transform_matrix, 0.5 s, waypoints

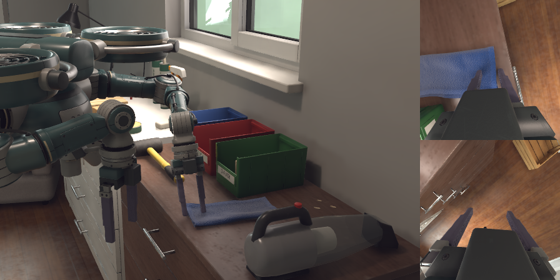R 349 -190 963, 0 0 -100, 0 -100 0, 80. L 387 114 863, 23 -21 -95, -81 -58 -7, 38. Camera 810 -965 1445, -32 89 -32, 94 34 1
right matrix: 1.000 -0.001 0.000 0.349 -0.001 -1.000 0.000 -0.190 0.000 0.000 -1.000 0.963; gripper: 0.080
left matrix: 0.533 -0.813 0.233 0.387 -0.789 -0.578 -0.210 0.114 0.305 -0.072 -0.950 0.863; gripper: 0.038

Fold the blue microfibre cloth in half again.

right matrix: 1.000 0.000 0.000 0.349 0.000 -1.000 0.000 -0.190 0.000 0.000 -1.000 0.964
left matrix: 0.532 -0.813 0.237 0.392 -0.789 -0.578 -0.210 0.118 0.308 -0.075 -0.948 0.857; gripper: 0.010
